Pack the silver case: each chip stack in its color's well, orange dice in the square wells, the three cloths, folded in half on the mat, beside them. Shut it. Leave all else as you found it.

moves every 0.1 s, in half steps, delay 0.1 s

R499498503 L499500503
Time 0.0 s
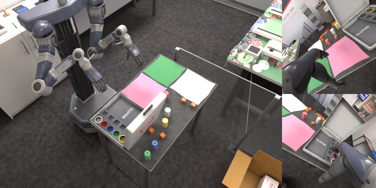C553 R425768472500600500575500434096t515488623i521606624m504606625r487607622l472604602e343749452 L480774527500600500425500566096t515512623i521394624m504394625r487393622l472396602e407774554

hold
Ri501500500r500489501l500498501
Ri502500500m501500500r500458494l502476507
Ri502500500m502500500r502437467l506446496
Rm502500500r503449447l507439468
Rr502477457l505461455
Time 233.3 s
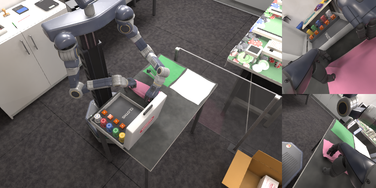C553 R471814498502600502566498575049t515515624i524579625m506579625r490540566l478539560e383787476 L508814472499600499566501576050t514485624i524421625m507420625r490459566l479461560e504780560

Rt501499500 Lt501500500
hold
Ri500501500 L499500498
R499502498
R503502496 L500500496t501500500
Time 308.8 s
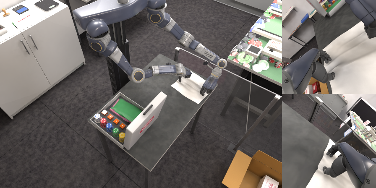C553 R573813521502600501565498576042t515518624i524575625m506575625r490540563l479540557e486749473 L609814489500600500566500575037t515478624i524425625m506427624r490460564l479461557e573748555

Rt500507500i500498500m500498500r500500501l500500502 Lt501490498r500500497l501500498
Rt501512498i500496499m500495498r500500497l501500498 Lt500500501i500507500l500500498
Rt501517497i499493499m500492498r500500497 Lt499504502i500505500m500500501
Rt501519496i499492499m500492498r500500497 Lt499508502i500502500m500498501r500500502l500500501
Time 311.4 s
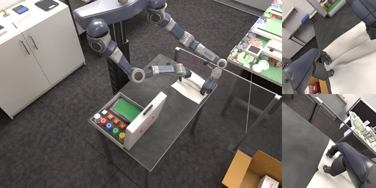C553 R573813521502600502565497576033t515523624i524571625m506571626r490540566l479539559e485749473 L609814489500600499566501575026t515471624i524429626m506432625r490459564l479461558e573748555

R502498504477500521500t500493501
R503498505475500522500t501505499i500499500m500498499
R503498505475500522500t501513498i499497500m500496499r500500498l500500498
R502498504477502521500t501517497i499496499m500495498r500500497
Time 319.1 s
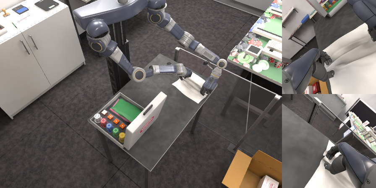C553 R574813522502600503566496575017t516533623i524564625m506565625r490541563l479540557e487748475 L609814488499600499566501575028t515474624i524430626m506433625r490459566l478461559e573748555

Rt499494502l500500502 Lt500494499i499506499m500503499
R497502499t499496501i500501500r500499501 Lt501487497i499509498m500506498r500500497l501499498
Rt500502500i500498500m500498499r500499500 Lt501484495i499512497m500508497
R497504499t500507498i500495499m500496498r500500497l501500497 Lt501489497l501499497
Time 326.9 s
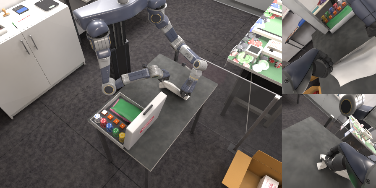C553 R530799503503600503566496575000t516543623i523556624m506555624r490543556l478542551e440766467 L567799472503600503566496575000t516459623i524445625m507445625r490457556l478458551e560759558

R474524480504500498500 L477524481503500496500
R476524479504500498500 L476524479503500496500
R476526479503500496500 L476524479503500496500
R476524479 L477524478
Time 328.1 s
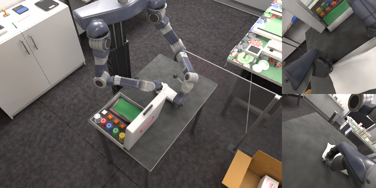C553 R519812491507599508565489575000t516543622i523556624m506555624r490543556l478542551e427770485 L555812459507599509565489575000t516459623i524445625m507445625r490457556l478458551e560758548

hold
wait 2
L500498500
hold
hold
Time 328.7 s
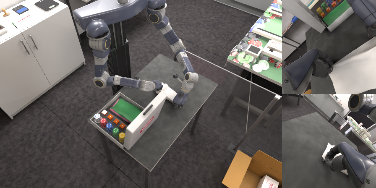C553 R518812491507599508566490575000t516543622i523556624m506555624r490543556l478542551e427770485 L556812459507599508565489575000t516459623i524445625m507445625r490457556l478458551e560758548

hold
Rt501513495i499493498m500494497r500500501l500500501 Lt501485494i498508497m499508496l500500501
Rt500504498i500498499m500499499r500499502 Lt500494498i499502499m499502499r500501504
Rt499493501i500504500m500505500r500499505l501498504 Lt499505501i499496500m500496500r500503508l501502504
Rt499490502i500506501m500507501r500498505l501497507 Lt499508501i500494500m500494500r500502506l501502507
Rt499489502i500506501m500507501l501498506 Lt499510502i500494501m500493501l501502506
Rt500493501m500503501r500500502 L498500501t499506501m500496501r500500502
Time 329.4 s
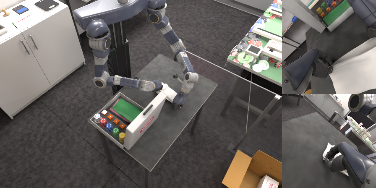C553 R518812491507599508565490575006t515538623i523559625m506559624r490542560l479540555e427770485 L556812459507599508565489575006t516463624i523442625m506442624r490460563l478460555e560758548

Rt500498500i500501500r500500502l500500502 Lt500502500i500499500r500500502l500500502
Lr500500502
Rr500500502 Lm500501500r500500502
Rr500500502
Ll501500500
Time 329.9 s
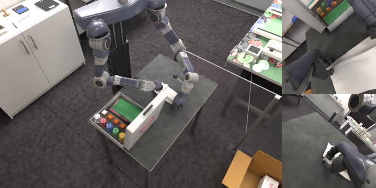C553 R518812491507599508565490575015t515532624i523562625m506562625r490541564l478539559e427770485 L556812459507599508565489575015t515468624i524439625m506438625r490460566l478461559e560758548

Rr500499501
Rr500499501
Rt500499500i500501500m500501500 L497498499498500501500t500501500i500499500m500498500
R495498498498500501500 L495498496496500502500
R491496496496500502500t500497500i500503500m500503500 L493496495496500502500t500503500i500496500m500496500
R489496492494500505500t500497500m500503500 L490496494496500505500i500497500
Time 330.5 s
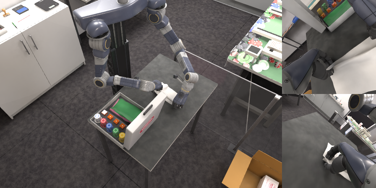C553 R518812491506600507566490575016t515531624i523563625m506562625r490540566l479539559e427770485 L555812459506600507565491575016t515469624i524438625m506437625r490460566l479461559e559758548

R488496490494500505500t500495500i500505500m500505500 L488496490494500505500t500505500i500495500m500496500
R488496490494500505500 L488496490494500505500
R488494490494500505500t500495500i500505500m500505500 L488494490494500505500t500505500i500495500m500495500
R490492494496500505500 L491492491495500503500
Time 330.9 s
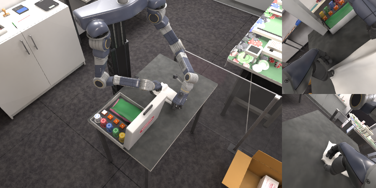C553 R516811488503600503566496575026t515527624i523567625m506567625r490540566l479539559e427770484 L553811456502600503565496576025t515473624i524433625m506433625r490460566l479461559e559759548

R491490496496500502500t500495500i500505500m500505500 L492490493496500502500t500505500i500495500m500495500
R494488496 L492488497t500504500
R495488498t501495500i500504500m500505500 L495486498498500501500t500505500i500495500m500496500
R496490500m500503500 L497488499i500497500m500497500
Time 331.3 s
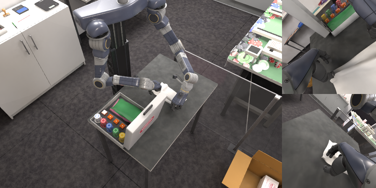C553 R515809487501600500566499575036t514522624i523572625m506572625r490540566l479539559e426770482 L551809454500600500565499576036t515478624i524428625m506428625r490460566l479461559e558759547

R496492500t500497500i500503500m500503500 L497490499t500503500i500497500m500497500
R496492500t500498500 L497492499t500502500
hold
R498498501
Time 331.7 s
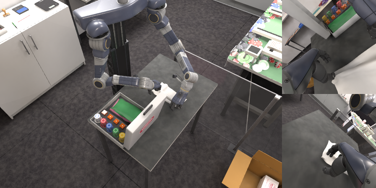C553 R514807486501600500566499575043t515518624i523576625m506576625r490540566l479539559e426770482 L551807454500600500566500576043t515482624i524424625m506424625r490460566l479461559e559759547

L498498501
hold
hold
R501502502 L500500504
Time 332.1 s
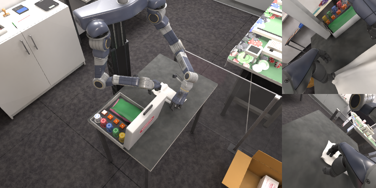C553 R514807486501600500566499575044t515518624i523576625m506576625r490540566l479539559e426770482 L551807454500600500565500576044t515482624i524424625m506424625r490460566l479461559e559759547

R503504501 L502502508
R505504502 L505504509
R509506500502500499500 L505506511
R510508502 L504506512
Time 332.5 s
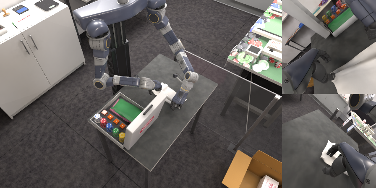C553 R516808486501600500566499575044t515518624i523576625m506576625r490540566l479539559e427770481 L552808455500600500565500576044t515482624i524424625m506424625r490460566l479461559e558759548

R510508502501500497500 L504508512
R504510500501500497500 L505508509498500501500
R502512499502500499500 L502510508
R501512502 L501512506
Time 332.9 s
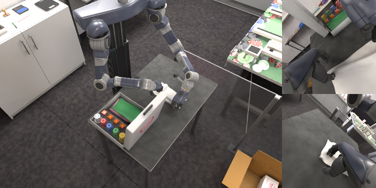C553 R518810486502600502566498575044t515518624i523576625m506576625r490540566l479539559e428770479 L553810457500600499565501576044t515482624i524424625m506424625r490460566l479461559e557760550

R499512503 L499514503
R499512503 L498512501
R498510501 L498510501
R496508502 L498506501
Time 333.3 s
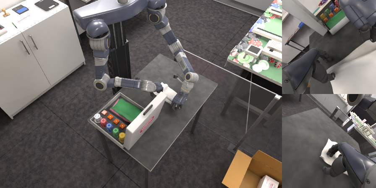C553 R518813486502600502566497575043t515518624i523576625m506575625r490540566l479539559e428770479 L553813458500600499565501576044t515482624i524424625m506424625r490460566l479461559e556761550

R496506502 L498504501
R498502501
hold
hold
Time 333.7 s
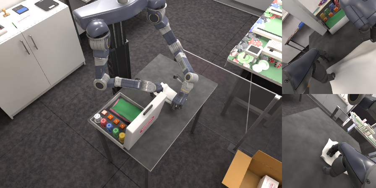C553 R518814486502600502566497575044t515517624i523576625m506576625r490540566l479539559e428770479 L553814458500600499565501576044t515482624i524424625m506424625r490460566l479461559e556761550

R498502501 L502500504
Rt500505500i500498500m500498500 L503500505t501495500i500502500m500503499r500500499
R496502502t501512498i500494499m500495499r500500498l500501498 L504500507t500497500i500503500m500503500r501500500
Rt501514498i500493499m500494499r500500497l501500497 L504500507t500496500i500502500m500503500r500500499
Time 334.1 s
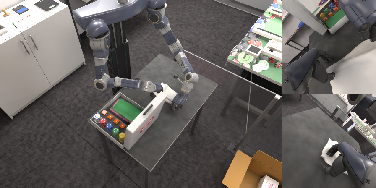C553 R518814486502600502566497575043t515518624i523576625m506575625r490540566l479539559e428770479 L554814458500600499565501576040t515480624i524425625m506425625r490460566l479461559e556761550

Rt501519496i499491499m500491498l501501497 L503500505t501490498i500505499m500505499r500500498l500500498
Ri499492499r500500497l501501498 L503500505t500498500i500504500m500504500r499500500l500501500
Rt501511498i499491499m500493499r500500497l501500498 L503500505t500502500i500501500m500500501r500500501l500500501
R496502500t499490503i501503501m500503502r500500503l500499503 L503500505t500499500i500501500m500501500r500500501l500500501
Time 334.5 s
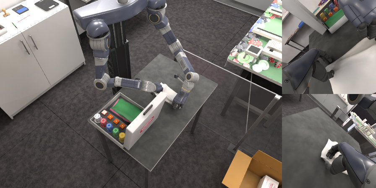C553 R518814487502600502566497575014t516537621i523567624m506566623r491540562l479540556e428770480 L555814459500600499565501576029t515473623i524429625m506430625r490460565l479461559e556761551

Rt499496502i501500500m500500501r499500503l500499503 L504500507t500501501i500502500m500503500r500500501
R496500502t500504499i500496499m500496499r499501500l499500500 L504500507i500501500m500502499
Rt501511497m500494498r500500497l500500497 L503500505t501494500i500504500m500505499r500500498l500500498
R497500504t501506499i500497500m500496499r500500497l501500497 L504500507t500499501m500504500r501500500l501500500
